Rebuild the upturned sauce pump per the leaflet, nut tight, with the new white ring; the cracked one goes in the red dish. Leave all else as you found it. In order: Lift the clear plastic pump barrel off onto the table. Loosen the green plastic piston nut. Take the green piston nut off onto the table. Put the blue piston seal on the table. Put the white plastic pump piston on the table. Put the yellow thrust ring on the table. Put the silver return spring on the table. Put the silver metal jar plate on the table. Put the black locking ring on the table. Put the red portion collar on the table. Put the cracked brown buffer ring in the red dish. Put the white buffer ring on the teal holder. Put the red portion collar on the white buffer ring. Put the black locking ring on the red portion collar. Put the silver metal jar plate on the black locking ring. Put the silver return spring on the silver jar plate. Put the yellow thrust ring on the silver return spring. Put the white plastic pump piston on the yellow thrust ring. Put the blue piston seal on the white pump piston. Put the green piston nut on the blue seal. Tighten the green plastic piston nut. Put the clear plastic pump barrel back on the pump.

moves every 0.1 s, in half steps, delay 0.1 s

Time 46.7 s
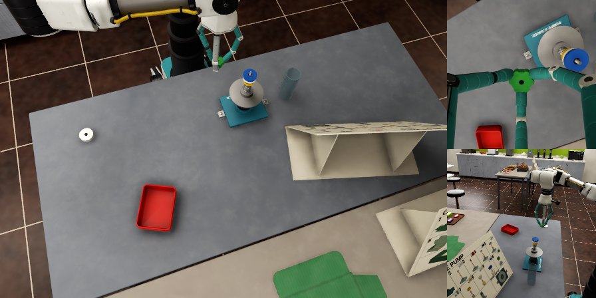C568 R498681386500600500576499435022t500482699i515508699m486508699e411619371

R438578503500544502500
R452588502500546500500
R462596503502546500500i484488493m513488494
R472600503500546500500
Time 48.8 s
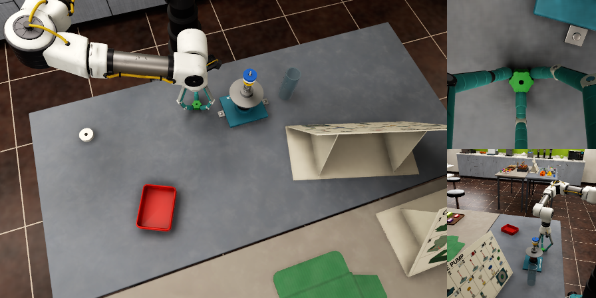C568 R485739386500600500505500400029t500478699i518510699m482509699e400645370

Rt500490500i509506500m491506500
Rt500494500m494504500
hold
R500488502
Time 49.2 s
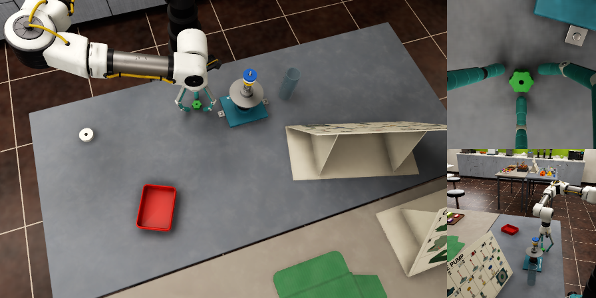C568 R485739386500600500505500400051t500468699i528516699m473516700e400645370

R500464502
R502430502
R502396502
R503374504t500497500i503502500m497502500
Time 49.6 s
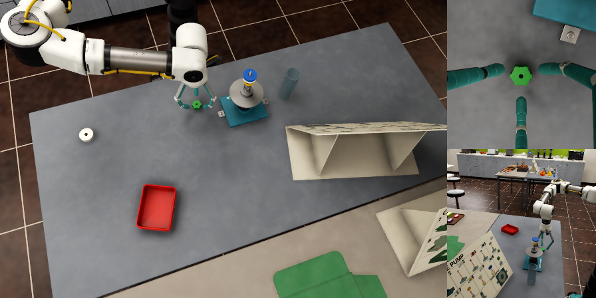C568 R485732386500600500505500400052t500468699i528516699m472516700e399642370

R505360503e487434506
R509356505i502501500
R517356503t500499500
R529360503
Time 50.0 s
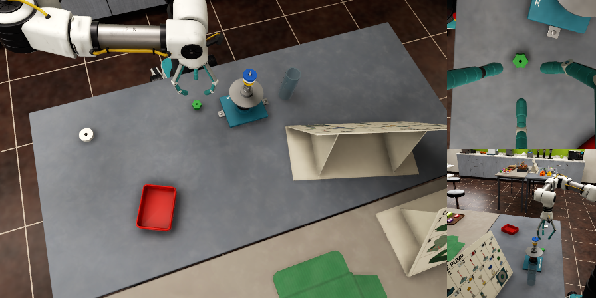C568 R485709386500600500505500400058t500465699i531518699m469518700e398632371

R543366505
R563376503e560440497
R588396505e584444495
R611422505e605452496
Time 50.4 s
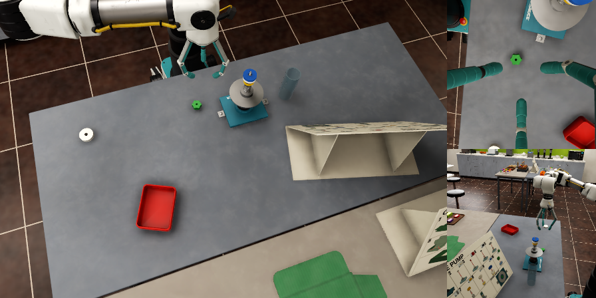C568 R493687386500600500505500400058t500465699i531518699m469518700e405622371

R629454504e621468497
R633480503
R623502505
R598526505
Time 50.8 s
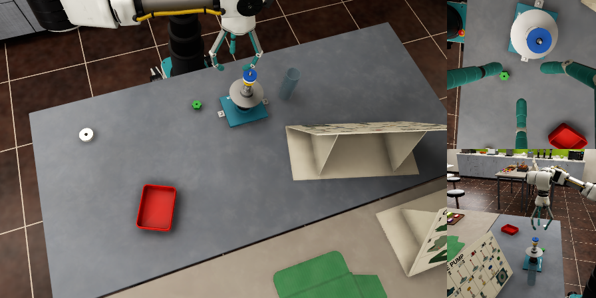C568 R517679386499600501505501400058t500465699i531518699m469518700e431614371

R562554503
R531570503
R511566502
R502548502t500504500i496498500m504498500
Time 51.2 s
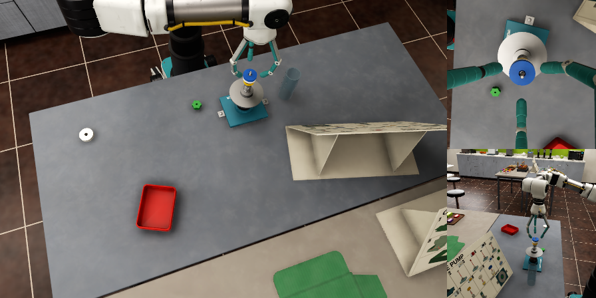C568 R525688386499600501505501400058t500465699i531518699m469518700e438618371

R500528502t500510500i491495500m509495500
R501512504t500512500i490494500m510494500
Rt500512500i490494500m510494500
Rt500504499i495497499m505497499
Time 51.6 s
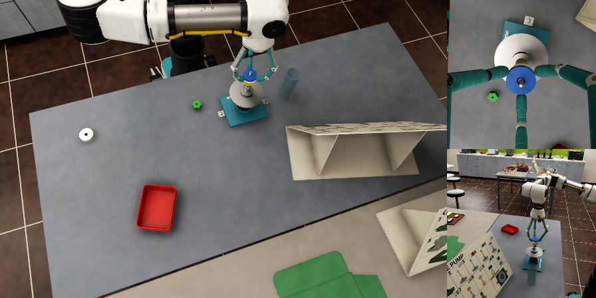C568 R525693386500600500505500400037t500476700i522513700m478513700e438621370

Rt500507497i490494496m510494496
Rt500512496i483490494m517490494
Rt500513496
R500496502
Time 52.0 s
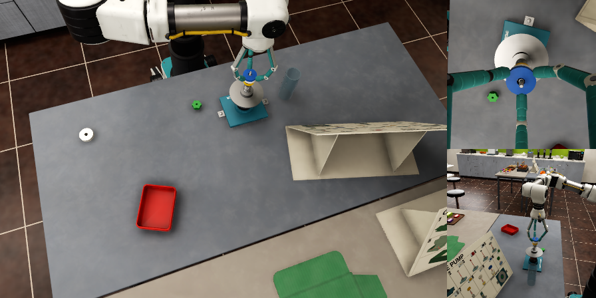C568 R525693386500600500505500400033t500477699i520512699m480512699e438621370

R500478502
R500454502
R494432501i485490495
R484422499e479458508
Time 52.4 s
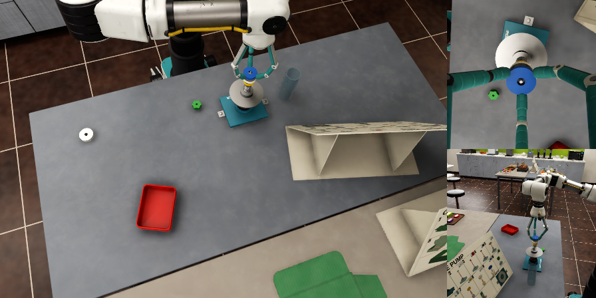C568 R525689386500600500505500400033t500477698i520512699m480512699e438620370

R454436492e450468503
R424458485
R397482478t500512497m515489495
R381494472
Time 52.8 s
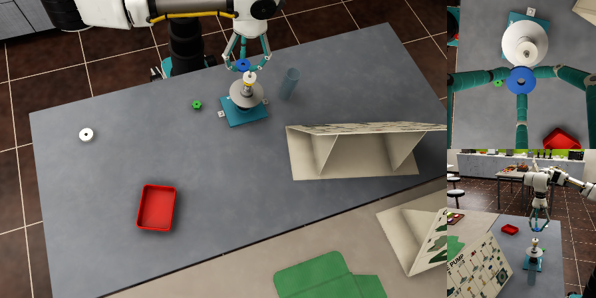C568 R517679384500600500505500400033t500477698i520512699m481512699e431614371

R377508471
R377518473
R382534474e377532516
R386548475e380538521
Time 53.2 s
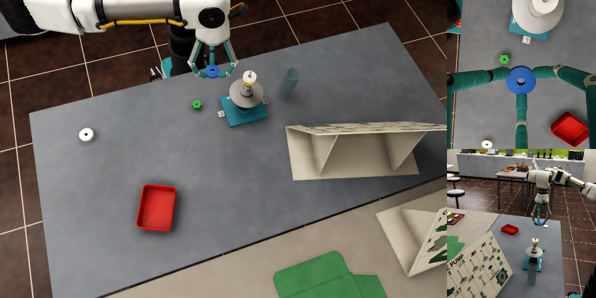C568 R495681378501600500505500400033t500477699i520512699m480512699e410618371

R397568480e393540525
R409584481
R426598485
R443608488
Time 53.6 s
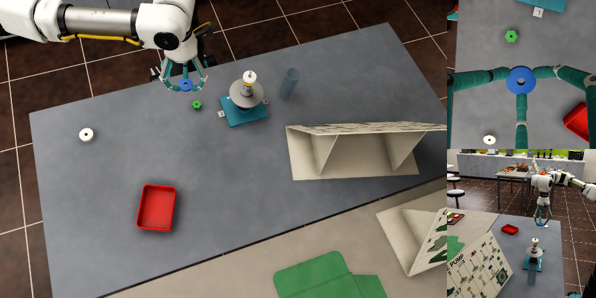C568 R478693374500600500505500400033t500477699i520512699m480512699e391624375

R460618493
R473624497
R486628498e485548505
R492628501e496546501
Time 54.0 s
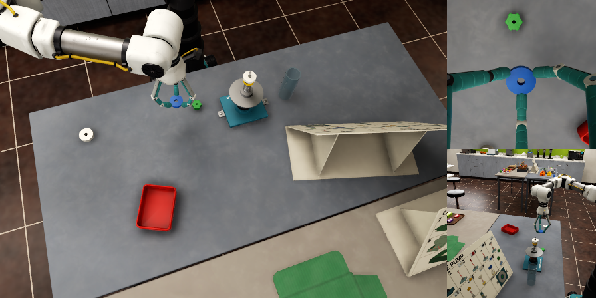C568 R470714373500600501505501400033t500477699i520512699m480512699e383634377

R498620502e502540498
R501608504e504544497
R500580502i485489495m514489495e504534499
R501554504t500510497i487491495m512490495
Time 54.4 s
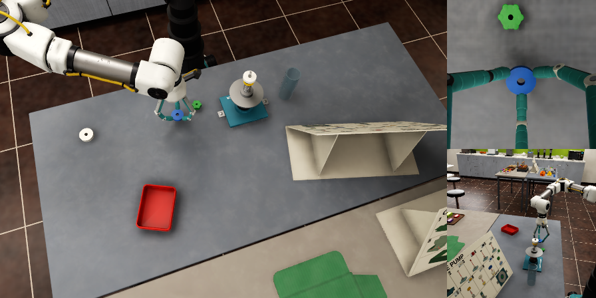C568 R470736372500600501505501400033t500477699i520512699m480512699e384643376

R501530504t500504499i495496498m505496498
Rt500499500i500501500m500501500
R502504502i501501500m499501500
Rt500499500i501501500m499501500
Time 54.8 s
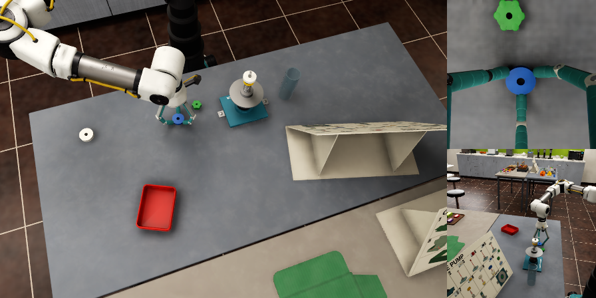C568 R470740372500600500505500400036t500475699i521512699m479512699e384644376

Rt500498500i502501500m498501500
Rt500496500i505502500m496503500
Rt500490500i511506500m490506500
Rt500492501i511506501m488507501
Ri510505501m490506501
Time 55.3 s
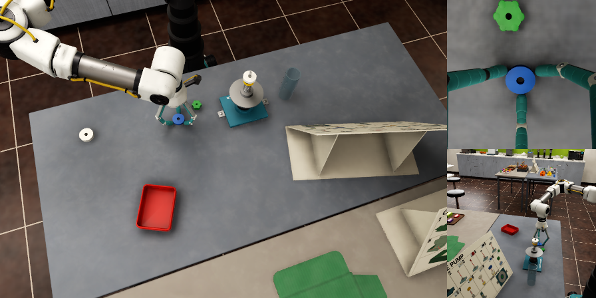C568 R470740372500600500505500400047t500469699i526515699m475515699e384645376

R500496502i506503501m493504501
R500478502
R500450502m498501500
R500414502i497499500m503498500
